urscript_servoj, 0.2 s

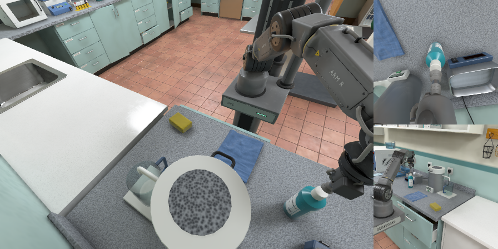R joints -24 43 16 58 -11 81 38, 563 325 1095, 0 0 -100, -1 100 0, 40. Torso joints 508. Base. Camera 845 151 1505, -52 -40 -76, -55 83 -7
servoj([-0.4267, 0.7536, 0.2855, 1.0048, -0.1966, 1.4083, 0.6638])
rq_move(0)
set_torso([0.508])
set_base([0.000, 0.000, 0.0000])

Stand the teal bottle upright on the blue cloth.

servoj([-0.4248, 0.7586, 0.2831, 1.0366, -0.1974, 1.3719, 0.6663])
rq_move(255)
